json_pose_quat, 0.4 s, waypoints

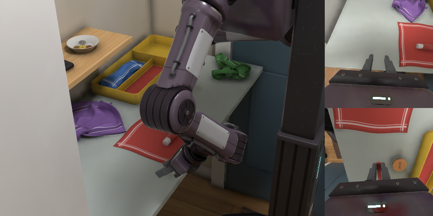R 354 -200 89, 0 0 -100, 99 10 0, 13. L 215 238 70, 70 0 -71, 0 -100 0, 33. Base. Camera -323 1167 995, 42 -72 -55, -88 -48 -3
{"right": {"position": [0.354, -0.200, 0.089], "rotation": [0.002, 0.670, 0.742, 0.000], "gripper": 0.013}, "left": {"position": [0.215, 0.238, 0.070], "rotation": [0.000, -0.925, 0.002, -0.381], "gripper": 0.033}, "base": [0.000, 0.000, 0.000]}

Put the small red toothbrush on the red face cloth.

{"right": {"position": [0.318, -0.056, 0.086], "rotation": [-0.001, 0.690, 0.724, 0.002], "gripper": 0.010}}
